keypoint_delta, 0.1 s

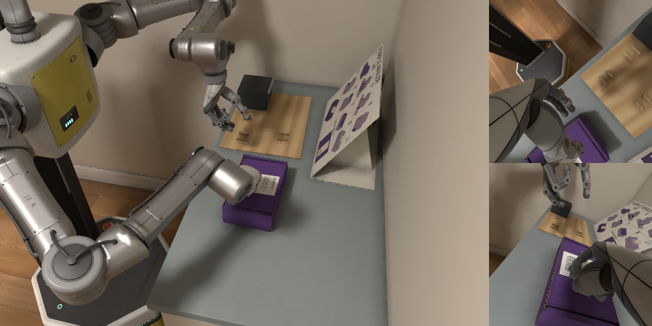R -21 816 754, -12 98 16, 44 -9 89, 0, tips 27 85 102, 22 97 136, 6 44 69, -11 40 64. L -23 707 948, 66 72 -19, 68 -69 -23, 53, tips 13 -17 134, 25 -85 136, 7 -85 135, -11 -43 71. Base. Camera 1689, 0 68 74, 100 1 0

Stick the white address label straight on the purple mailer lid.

R496512501498500496498500496t500500500i504500500m500499500r500500500 L502498509503498500497504502t500501500i500499500m500499500r500500500 B500500500
